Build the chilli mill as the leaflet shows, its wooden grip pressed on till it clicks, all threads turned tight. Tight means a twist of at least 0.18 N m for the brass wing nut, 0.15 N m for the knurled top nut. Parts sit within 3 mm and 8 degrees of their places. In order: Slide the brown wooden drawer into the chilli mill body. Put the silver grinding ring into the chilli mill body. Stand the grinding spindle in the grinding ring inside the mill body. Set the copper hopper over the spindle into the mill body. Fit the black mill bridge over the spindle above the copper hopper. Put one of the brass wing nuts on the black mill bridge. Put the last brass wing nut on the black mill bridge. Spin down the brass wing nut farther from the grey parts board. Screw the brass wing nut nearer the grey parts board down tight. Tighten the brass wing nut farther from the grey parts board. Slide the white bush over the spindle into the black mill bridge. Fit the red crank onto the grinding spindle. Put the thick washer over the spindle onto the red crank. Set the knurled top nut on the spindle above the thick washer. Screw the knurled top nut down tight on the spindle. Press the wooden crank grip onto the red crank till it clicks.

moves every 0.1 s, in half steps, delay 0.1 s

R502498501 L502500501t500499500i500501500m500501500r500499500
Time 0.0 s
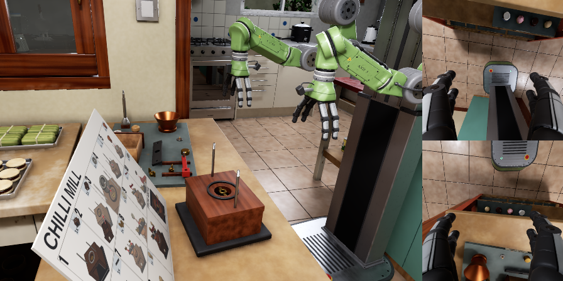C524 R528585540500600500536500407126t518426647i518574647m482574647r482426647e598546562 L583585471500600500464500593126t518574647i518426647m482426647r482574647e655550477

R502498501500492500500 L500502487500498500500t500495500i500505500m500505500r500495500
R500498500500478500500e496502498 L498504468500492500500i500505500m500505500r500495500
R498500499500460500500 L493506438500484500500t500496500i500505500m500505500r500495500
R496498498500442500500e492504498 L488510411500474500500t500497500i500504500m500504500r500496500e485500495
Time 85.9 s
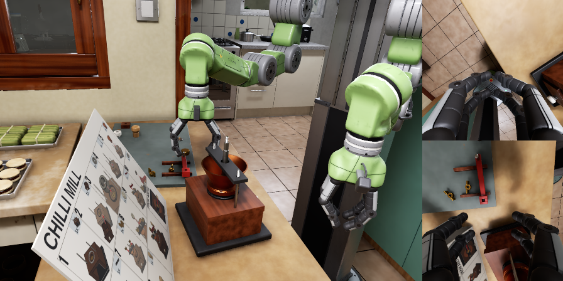C524 R488594439500600499600500502072t518451647i518539647m482539647r482461647e537549496 L566592368500600500406500533004t518510647i518490647m482490647r482510647e609554428

R426554573500518500500t500509500i500488500m500488500r500512500
R446548551500512500500t500510500i500488500m500488500r500512500
R469538527t500512500i500488500m500488500r500512500
R488522510501502503500t500512500i500489500m500488500r500511500
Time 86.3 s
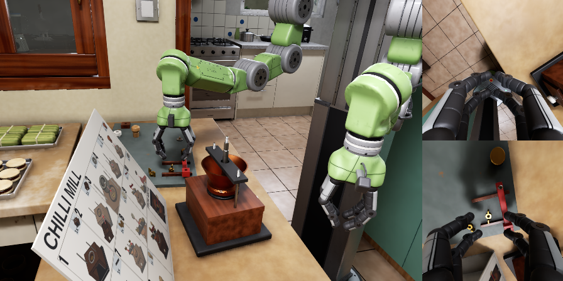C524 R474605452501600499600499490045t518464647i518524647m482525647r482476647e533553500 L566592368500600500406500533004t518510647i518490647m482490647r482510647e609554428

Rt500513500i500495500m500495500r500505500
Rt500513500i500496500m500495500r500504500
Rt500503499i500495499m500495499r500505499
Rt500511495i500481492m500481492r500519492
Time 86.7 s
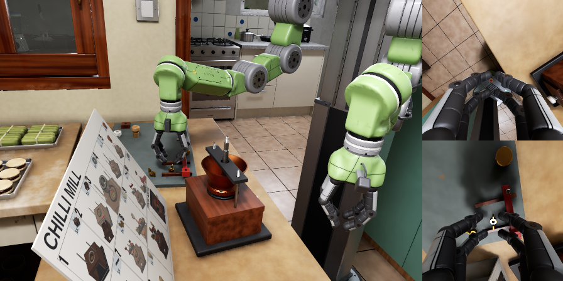C524 R473607452500600500599500490020t518480647i518516647m482516647r482484647e533554500 L567592368500600500406500534004t518510647i518490647m482490647r482510647e609554428

R501502503500498500500t500505500i500499500m500499500r500501500
R499512502500490500500t500509498i500492497m500492497r500508497
R499524502500482500500t500497502i500509503m500508503r500492503
R500528500500480500500t500498501i500507502
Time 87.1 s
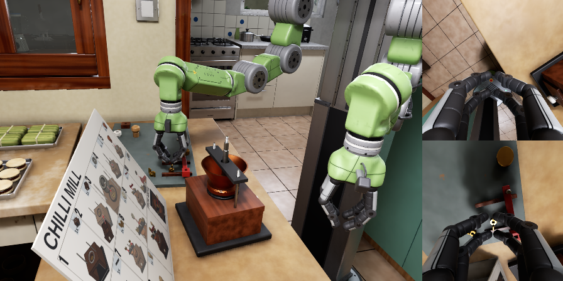C524 R473608452500600500600500494003t518488645i518507644m482507644r482493644e533555500 L566592368500600500406500534004t518510647i518490647m482490647r482510647e609554428

R502526501499482502500
R502514501499490502500
Ri500501501
hold
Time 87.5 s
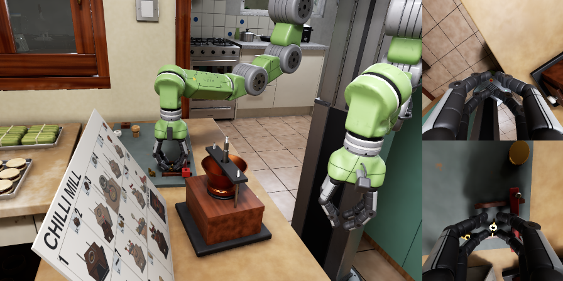C524 R473613452500600500600500504014t518485646i518515646m482514646r482485646e533556501 L566592368500600500406500534004t518510647i518490647m482490647r482510647e609554428

hold
R499500502t500504500i500495500m500496500r500504500
hold
Rt500504500i500494500m500495500r500505500
Rt500504500i500494500m500495500r500505500
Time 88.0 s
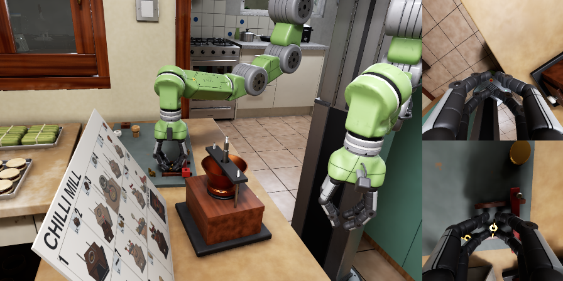C524 R473613452500600500600500504006t518489646i518510647m482511646r482489646e533556501 L566592368500600500406500534004t518510647i518490647m482490647r482510647e609554428

Rt500504500i500494500m500495500r500505500
R501500503t500504501m500495500r500505500
R500500504501498498500t500504501m500500499r500500499
R499500506501496498500t500501499i500496498m500496498r500504498
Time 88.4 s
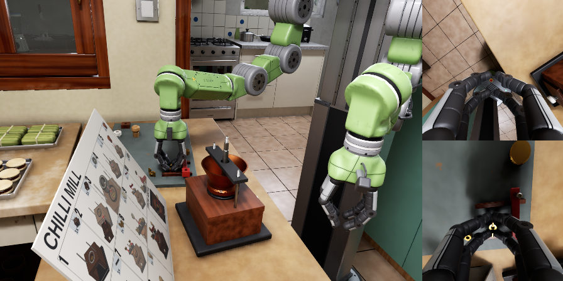C524 R473613452500600500600500504000t518492647i518506647m482509647r482491647e533556501 L566592368500600500406500534004t518510647i518490647m482490647r482510647e609554428

R499500511500492500500t500504497i500491496m500491496r500509496
R498500513500488500500t500502498i500493497m500493498r500507498
R497500514500488500500m500494498
R498500513500490500500
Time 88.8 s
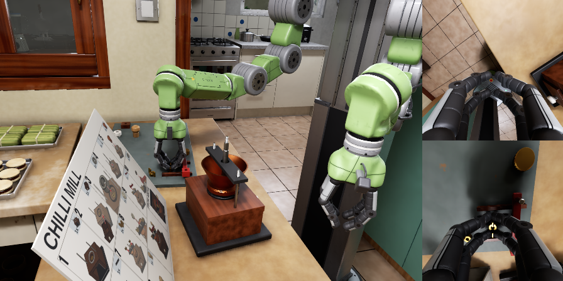C524 R472613454500600500599500512000t518492646i518505647m482508647r482492647e533556501 L566592368500600500406500534004t518510647i518490647m482490647r482510647e609554428

Re502492505
Rt500504498i500493497m500492497r500508497
Rt500507496i500488494m500487494r500513494
Rt500509496i500487493m500486493r500514493
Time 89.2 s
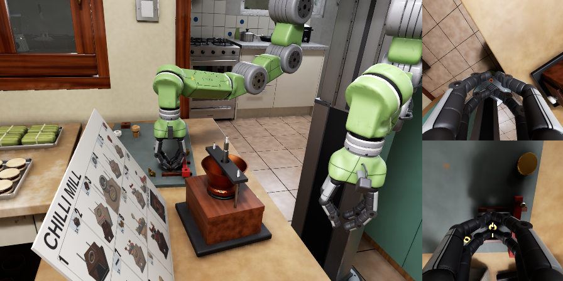C524 R472613454500600500599500514000t518493646i518505647m482508647r482492647e533555502 L567592368500600500406500533004t518510647i518490647m482490647r482510647e609554428

Rt500508496
R499500506t500504498i500493496m500491496r500509496
R498502508t500497500i500503499m500500499r500500499
R499502506t500493501i500510500m500506500r500494500
R502502501t500493501i500510501m500507500r500492500
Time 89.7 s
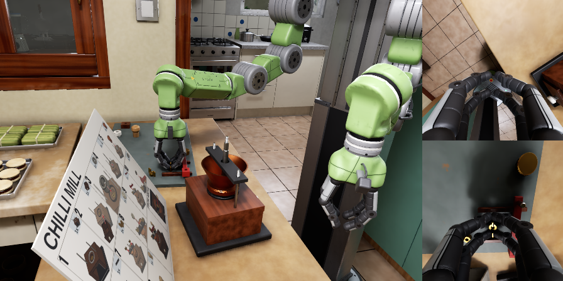C524 R472613455500600500599500514000t518491646i518506645m482509646r482492646e533555502 L566592368500600500406500534004t518510647i518490647m482490647r482510647e609554428

R504502497t500494501i500510502m500507501
R504502493i500507501m500503500r500497500
R502502492i500505501m500501500
R501500494i500501500
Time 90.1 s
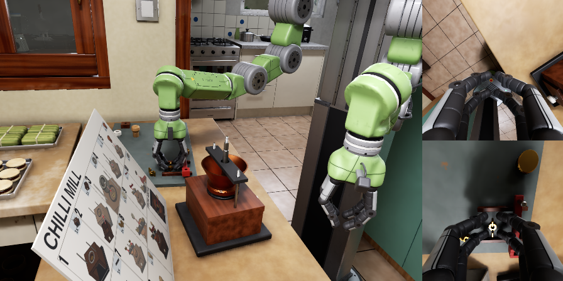C524 R472614454500600500599500514015t518485647i518515647m482515647r482485646e533556501 L566592368500600500406500534004t518510647i518490647m482490647r482510647e609554428

Rt500501500i500499500
R502498501499500502500i500498500
hold
hold
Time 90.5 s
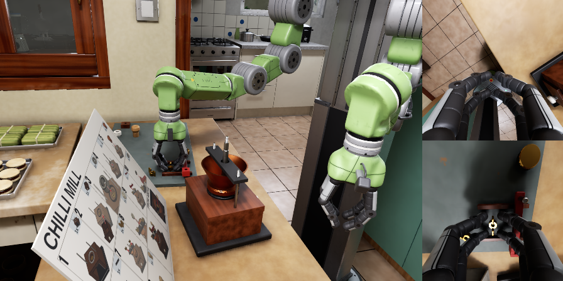C524 R472614453500600500599500514015t518485647i518516647m482515646r482485646e533556501 L566592368500600500406500534004t518510647i518490647m482490647r482510647e609554428

R502496501500504500500t500503500i500497500m500498500r500502500
R503496499500508500500t500505500i500495500m500495500r500504500
R503496499500508500500t500505500i500494500r500504500
Rt500505500i500494500m500495500r500505500
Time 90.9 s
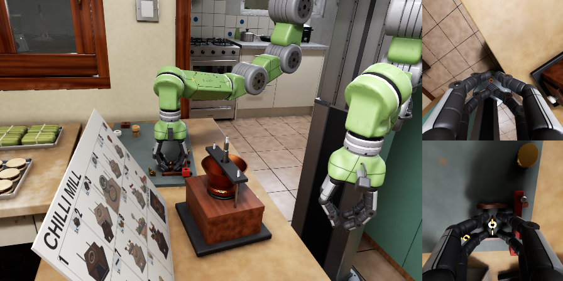C524 R473614453500600500599500511007t518489647i518512647m482512647r482487646e533556501 L566592368500600500406500533004t518510647i518490647m482490647r482510647e609554428

Rt500505500i500494500m500495500r500505500
R502500501500498500500t500505500i500494500m500495500r500505500
R502500501500500500500t500500499i500499499m500495500r500505500
Rt500504498i500493497m500496498r500504498
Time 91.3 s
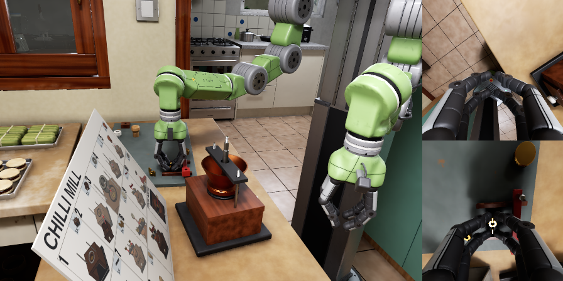C524 R473613452500600500599500510000t518492648i518509648m482508647r482491647e533556501 L566592368500600500406500534004t518510647i518490647m482490647r482510647e609554428

Rt500508496i500488494m500491495r500509495
Rt500512495i500484493m500487493r500513493
Rt500511495i500485493
R501498503
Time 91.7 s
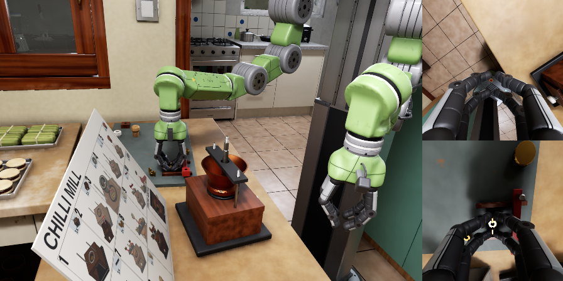C524 R473614452500600500600500510000t518493647i518508647m482507646r482492646e533556501 L566592368500600500406500534004t518510647i518490647m482490647r482510647e609554428

R501496503
R501484503
R503468499
R510452489
